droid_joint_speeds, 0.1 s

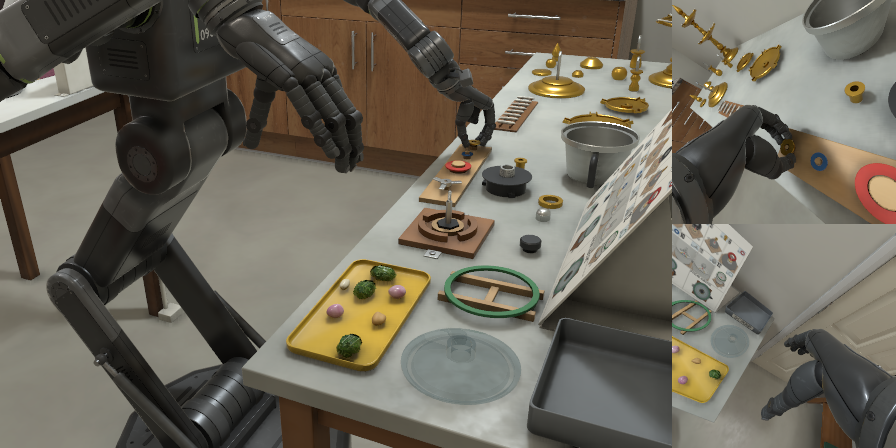R joints 51 76 -25 117 -107 86 -148, 423 -378 320, 0 0 -100, 100 0 0, 96, tips 15 -12 123, 21 106 124, 4 106 125, -13 107 122, -28 104 102. L joints 27 76 -56 113 27 -72 101, 379 453 31, 0 0 -100, -64 -77 0, 21, tips 15 -29 124, 24 -65 125, 6 -65 125, -10 -41 57, -22 -41 52. Torso joints 339. Base. Camera 766 -984 584, -40 80 -46, 90 44 -3

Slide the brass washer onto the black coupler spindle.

[0.00, 0.00, 0.00, 0.00, 0.00, 0.00, 0.00, 0.00, 0.000, 0.000, 0.000, 0.000, 0.000, 0.000, 0.000, 0.000, 0.000, 0.000, 0.000, 0.000, 0.000, 0.000, 0.000, 0.29, -0.03, -0.05, 0.31, 0.11, -0.29, -0.17, 0.93, 0.000, 0.000, 0.000, 0.000, 0.000, 0.000, 0.000, 0.000, 0.000, 0.000, 0.000, 0.000, 0.000, 0.000, 0.000, 0.000, 0.000, 0.000, 0.00]
